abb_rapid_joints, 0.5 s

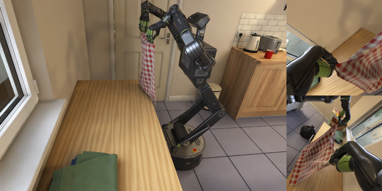R joints 150 48 -120 87 -21 73 130, 416 -160 1281, 12 17 -98, 10 98 18, 0, tips 14 56 117, 22 46 122, 3 59 127, -13 49 122, -28 52 109. L joints 125 40 -70 105 90 -102 59, 420 139 1280, 10 -1 -99, -99 11 -10, 0, tips 12 -53 119, 21 -54 125, 4 -59 126, -12 -50 122, -28 -52 109. Torso joints 397. Base. Camera 690 1320 1574, -17 -85 -51, -99 16 5
T_ROB_R: MoveAbsJ [150.4,47.5,-120.4,87.2,-21.3,72.7,130.4], vmax, fine, tool0;
T_ROB_R: g_MoveTo 0.0;
T_ROB_R: Set_thumb [13.8,56.2,117.5];
T_ROB_R: Set_index [22.4,46.4,122.1];
T_ROB_R: Set_middle [3.1,58.8,126.6];
T_ROB_R: Set_ring [-12.8,49.5,122.0];
T_ROB_R: Set_little [-28.0,51.6,109.1];
T_ROB_L: MoveAbsJ [125.4,40.4,-70.1,105.0,90.1,-102.2,59.0], vmax, fine, tool0;
T_ROB_L: g_MoveTo 0.0;
T_ROB_L: Set_thumb [11.6,-53.2,118.6];
T_ROB_L: Set_index [21.2,-54.0,125.2];
T_ROB_L: Set_middle [3.9,-58.6,126.1];
T_ROB_L: Set_ring [-12.4,-50.3,122.0];
T_ROB_L: Set_little [-27.6,-51.7,109.4];
Set_torso [396.7];
Set_base [0.0,0.0,0.0];

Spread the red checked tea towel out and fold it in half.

T_ROB_R: MoveAbsJ [154.0,51.4,-113.9,92.1,-20.9,78.6,143.0], vmax, fine, tool0;
T_ROB_R: Set_thumb [19.7,76.2,104.0];
T_ROB_R: Set_index [19.2,35.1,115.9];
T_ROB_R: Set_middle [4.8,42.6,118.5];
T_ROB_R: Set_ring [-12.8,50.1,122.0];
T_ROB_R: Set_little [-28.0,51.6,109.2];
T_ROB_L: MoveAbsJ [140.9,41.3,-78.9,104.1,106.9,-103.3,61.3], vmax, fine, tool0;
T_ROB_L: Set_thumb [20.3,-75.8,104.1];
T_ROB_L: Set_index [19.0,-33.6,114.5];
T_ROB_L: Set_middle [4.1,-45.9,119.8];
T_ROB_L: Set_ring [-12.5,-51.1,122.1];
T_ROB_L: Set_little [-27.5,-52.1,109.4];
Set_base [-0.1,0.0,0.0];
